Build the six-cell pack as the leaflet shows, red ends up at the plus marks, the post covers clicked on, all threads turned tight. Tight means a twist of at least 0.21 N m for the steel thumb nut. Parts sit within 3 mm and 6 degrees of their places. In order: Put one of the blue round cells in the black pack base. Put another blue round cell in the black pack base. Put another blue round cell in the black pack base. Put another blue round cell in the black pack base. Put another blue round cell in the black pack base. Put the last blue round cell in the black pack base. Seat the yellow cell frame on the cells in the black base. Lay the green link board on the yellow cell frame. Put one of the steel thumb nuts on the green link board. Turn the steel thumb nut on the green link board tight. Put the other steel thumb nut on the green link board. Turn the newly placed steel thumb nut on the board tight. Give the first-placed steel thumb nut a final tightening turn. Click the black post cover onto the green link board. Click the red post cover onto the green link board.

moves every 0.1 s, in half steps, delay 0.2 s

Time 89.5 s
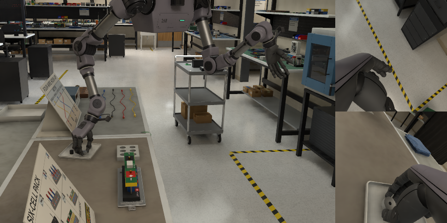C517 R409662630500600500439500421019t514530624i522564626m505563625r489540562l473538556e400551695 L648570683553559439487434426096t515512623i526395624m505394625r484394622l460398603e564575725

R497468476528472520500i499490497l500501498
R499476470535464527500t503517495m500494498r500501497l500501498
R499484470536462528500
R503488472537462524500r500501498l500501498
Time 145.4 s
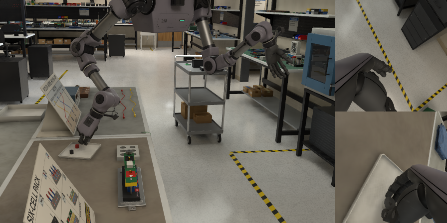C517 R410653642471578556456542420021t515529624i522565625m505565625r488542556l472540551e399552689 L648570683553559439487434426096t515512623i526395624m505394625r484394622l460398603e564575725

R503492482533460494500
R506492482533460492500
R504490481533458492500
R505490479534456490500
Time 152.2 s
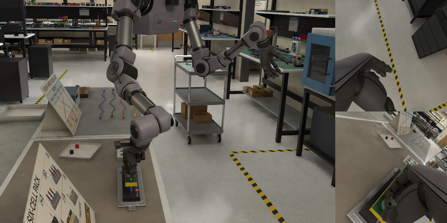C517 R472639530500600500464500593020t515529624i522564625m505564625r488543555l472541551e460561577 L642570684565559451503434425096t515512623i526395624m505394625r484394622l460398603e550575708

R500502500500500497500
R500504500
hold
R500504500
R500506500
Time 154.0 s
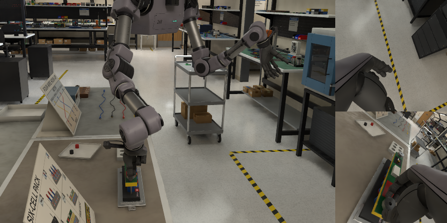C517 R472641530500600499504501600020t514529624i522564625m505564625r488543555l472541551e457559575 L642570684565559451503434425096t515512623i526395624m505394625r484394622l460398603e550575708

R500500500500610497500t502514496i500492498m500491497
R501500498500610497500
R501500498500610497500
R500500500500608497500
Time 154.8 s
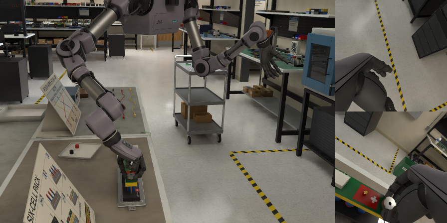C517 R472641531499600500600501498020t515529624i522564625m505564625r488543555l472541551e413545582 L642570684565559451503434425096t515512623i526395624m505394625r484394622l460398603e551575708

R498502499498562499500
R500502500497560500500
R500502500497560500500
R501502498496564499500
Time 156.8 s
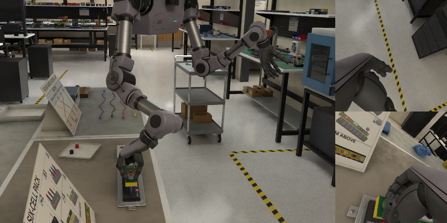C517 R472641530501600500403501524020t513529624i522563625m505564625r488543555l472541551e457572594 L642570684565558451503434425096t515512623i526395624m505394625r484394622l460398603e550575708

hold
R500500500t503512497i500495499m500493498
R500498500500498500500t502506499i500498500m500497499
R500496500500494500500t499500500i500499500m500499500
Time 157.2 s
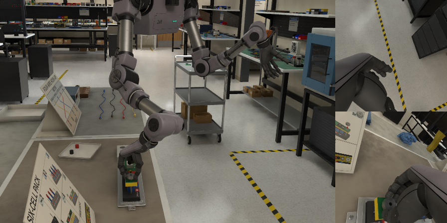C517 R472641530500600500409500541020t514529624i522564625m505564625r488543555l472541551e460570589 L642570684565559451503434425096t515512623i526395624m505394625r484394622l460398603e550575708

R500494500499486502500t499499500i500500499m500501500
R501492498499472502500i500501500
R503492500500440500500t500500499m500501500
R502496501500406500500t500499499i500502500m500501499
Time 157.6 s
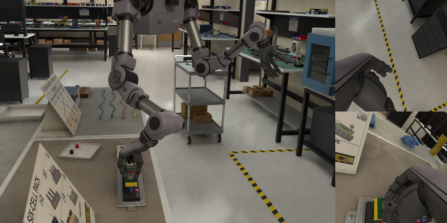C517 R472640530499600500406500533023t513527624i522564625m505566625r488543555l472541551e460570590 L642570684565559451503434425096t515512623i526395624m505394625r484394622l460398603e551575708

R500500503500392500500t500495500i500505500m500505499r500500501l500500501
R499500502500390500500t501494501i501506500m500506500r500499505l500499504
R500500500498390499500r500498507l501497505
R499500502500388497500r500498507l501498506
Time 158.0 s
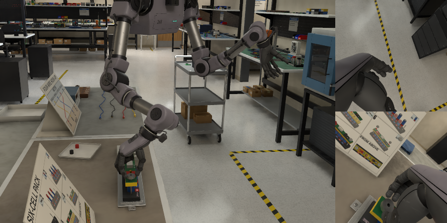C517 R472639530499600500406500465029t513525624i522568625m505569624r488542556l472541551e449574601 L642570684565559451503434425096t515512623i526395624m505394625r484394622l460398603e551575708

R499500502500388497500i500501500r500499505l500499505
R500500500498390499500r500500503l500500503
R500500500498388499500r500500502
R499500502500388497500
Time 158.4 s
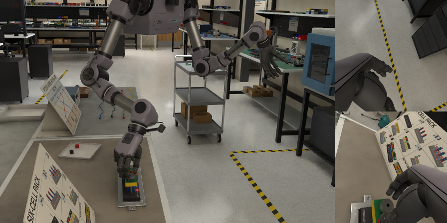C517 R472639530499600500462500407036t514521625i523572625m505572625r489540564l473538558e428572609 L642570684565559451503434425096t515512623i526395624m505394625r484394622l460398603e551575708

R499498502502392497500l500500501
R500498500502398497500
R500498497500412497500
R498498499500428497500
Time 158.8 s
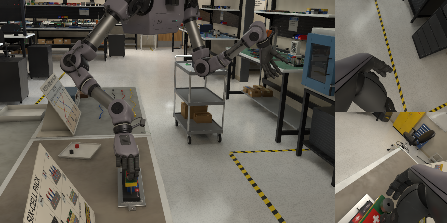C517 R472639531498600500542501409036t514521625i523572625m505572625r489540566l473538559e410559605 L642570684565559451503434425096t515512623i526395624m505394625r484394622l460398603e551575708

R498500499501436498500
R498500496503440500500
R498498496503440500500
R498498499501440498500
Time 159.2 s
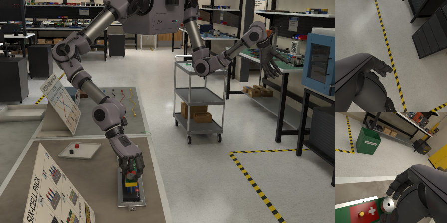C517 R472639531499600499583500444036t514521625i523572625m505572625r489540566l473538560e405549595 L642570684565559451503434425096t515512623i526395624m505394625r484394622l460398603e551575708

R500498500501440498500
R501496498503432500500
R502494497503418500500
R504496498503406500500
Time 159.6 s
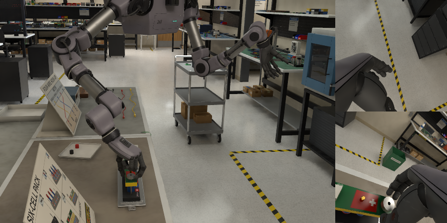C517 R472640531499600499599501488036t514521625i523572625m505572625r489540566l473538560e408542584 L642570684565559452503434425096t515512623i526395624m505394625r484394622l460398603e550575708

R503500500503396500500
R501504498502392501500
R501506498502390501500
R503504500503400502500
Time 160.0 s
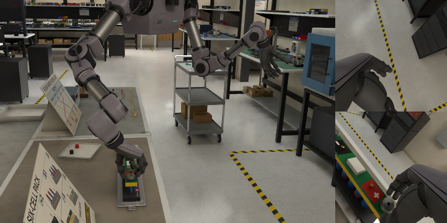C517 R472640530500600498583501556036t514521625i523572625m505572625r489540566l473538560e422549578 L642570684565559452503434425096t515512623i526395624m505394625r484394622l460398603e550575708

R503500502503444502500
hold
R497500500500498503500
hold
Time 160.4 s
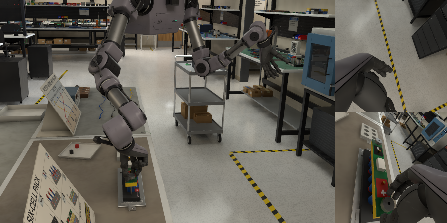C517 R472640530501600499540500592036t514521625i523572625m505572625r489540566l473538560e444556575 L642570684565558452503434425096t515512623i526395624m505394625r484394622l460398603e550575708

hold
R500500500502502501500t501504500i500498500m500498500
R500500500502506501500t501507500i499495500m500494500
R500500500500508500500t500510500i499492500m500491500
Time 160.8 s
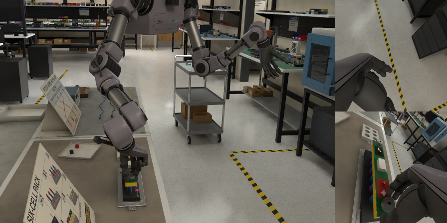C517 R472640530500600500540500592036t514521625i523572625m505572625r489540566l473538560e445557575 L642570684565559451503434425096t515512623i526395624m505394625r484394622l460398603e550575708

R499500502500508500500t500505500i499490500m500490500
R500500500500516500500t500505500i500495500m500495500
R500500500500532500500t501505498i500499499m500499499
R498500499498564499500t501512496i500497498m500498498r500500498l500500498
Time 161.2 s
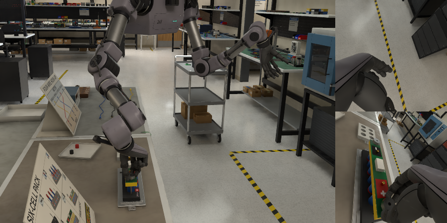C517 R472640530499600500546500589022t515528625i522565626m505564626r489540566l473538560e444556575 L642570684565559451503434425096t515512623i526395624m505394625r484394622l460398603e551575708

R498500499498594499500t502518494i499493497m500495497r500500497
R499500502501610498500i499492498m500494498l500500497
R500500503501608498500t504516496i499491498m500493498r500500497
R500500503500596497500r500500497l500500498
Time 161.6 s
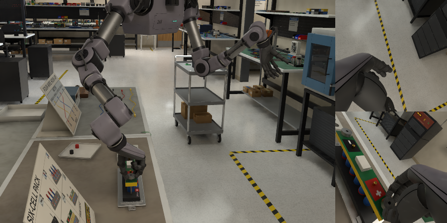C517 R472641530499600499585501553019t513531624i522566625m505564625r489540563l473538558e429553577 L642570684565559451503434425096t515512623i526395624m505394625r484394622l460398603e551575708

R500500503498582499500l500500498
R500502503498576499500t503516495r500500497l500500498
R500502503500570497500
R502500501500564497500r500501497l500501498
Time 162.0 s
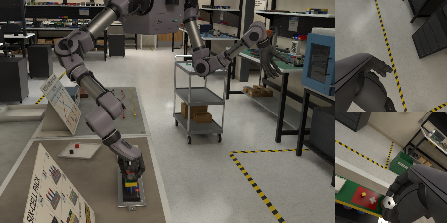C517 R472641530498600500599502487019t515531624i522566625m505563625r489540560l473538555e411544583 L642570684565559451503434425096t515512623i526395624m505394625r484394622l460398603e551575708

R503500502498560499500
R503502502497562500500
R504500501498566499500i499491497r500501499l500501498
R504500501497570498500
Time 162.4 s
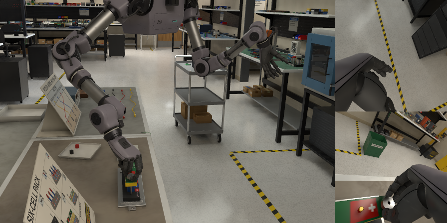C517 R472640530499600501582501443019t514531624i522566625m505563625r488541557l473539553e406547592 L642570684565559451503434425096t515512623i526395624m505394625r484394622l460398603e551575708

R504502501497574500500
R506502499497590500500
R504500498497604500500
R504500498498608499500
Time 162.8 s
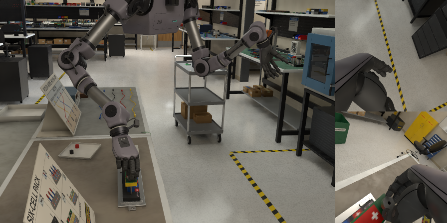C517 R472641531499600501540501409019t514530624i522565625m505563625r488542556l472540551e408556603 L642570684565559451503434425096t515512623i526395624m505394625r484394622l460398603e550575708

R504500498500612500500t505517495i499492498m500495498r500501499
R503500495499612502500
R503500495498610503500
R503500495500610503500
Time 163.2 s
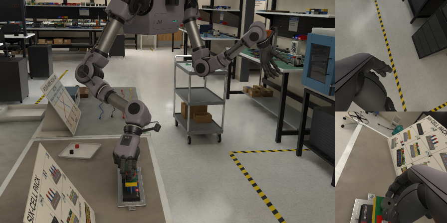C517 R472641531501600501461501408019t514530624i522565625m505562625r488543556l472540551e423569610 L642570684565559452503434425096t515512623i526395624m505394625r484394622l460398603e550575708

R503500495500612503500
R501500496500610503500
R501500496500612503500
R499498494500610503500
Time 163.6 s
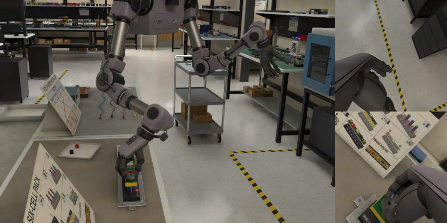C517 R472641531501600500406501467019t514530624i522565625m505562625r488543555l472540551e445575604 L642570684565559452503434425096t515512623i526395624m505394625r484394622l460398603e550575708

R499498494500596503500
R498498496502556501500
R498498496500518500500
hold
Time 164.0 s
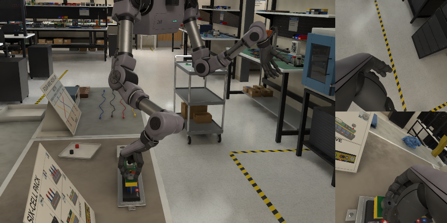C517 R473641530500600500407500538019t514530624i522565625m505563625r488543555l472540551e459571591 L642570684565558452503434425096t515512623i526395624m505394625r484394622l460398603e550575708

hold
R498498496500498500500t503511497i499494499m500497499
R498498496499494502500t501503500i500499500m500499500
R498496496499486502500t500499500i500501500m500501500
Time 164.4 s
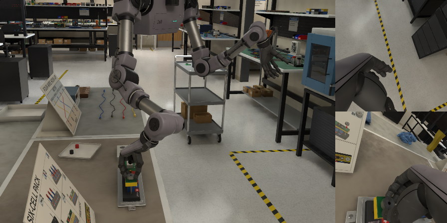C517 R473641530500600500409500541019t514530624i522565625m505563625r488543555l472540551e460570589 L642570684565559451503434425096t515512623i526395624m505394625r484394622l460398603e550575708

R498494496500472500500
R498492496500438500500t500500499i500501500m500501500
R500494500500406500500t500500499
R500498503500390500500t500497500i500504500m500502499
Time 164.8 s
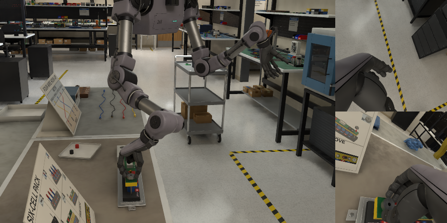C517 R472640530500600500403500525023t514528625i522567625m505566625r488543555l472540551e459571591 L642570684565559451503434425096t515512623i526395624m505394625r484394622l460398603e551575708

R500500503500390500500t501492500i501507500m500507499r500498504l500499503
R500502503500390500500t501492500i500505500r500497506l501498505
R500500500498388499500t501495500i500502500m500504500r500498508l501498505
R499500502498388499500t500499500m500501501l500499505
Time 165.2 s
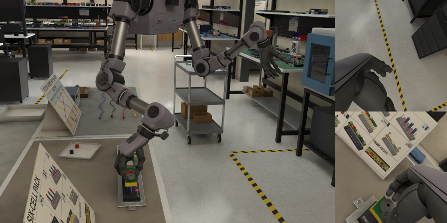C517 R473639530500600501415500447033t515523624i523572625m505570625r488542557l473539553e445575604 L642570684565559451503434425096t515512623i526395624m505394625r484394622l460398603e551575708

R499500502498390499500t500501500r500500504
R499500502500386497500
R500500500501388498500r500500502l500500501
R500500500501392498500
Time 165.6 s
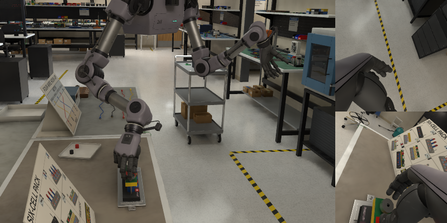C517 R472639530499600500482500402037t515521624i523573625m505572625r489540565l473538559e423569610 L642570684565559451503434425096t515512623i526395624m505394625r484394622l460398603e551575708

R500498500501398496500
R497498500501410496500
R497498498501428498500
R498500499501438498500
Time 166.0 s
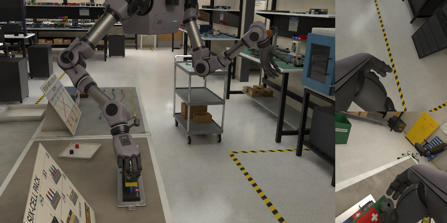C517 R472639531499600500558500418037t515521624i523573625m505572626r489540566l473538559e408556603 L642570684565559451503434425096t515512623i526395624m505394625r484394622l460398603e551575708

R498500499501438498500
R497500498503440500500
R500498497503442500500
R501496498502440501500
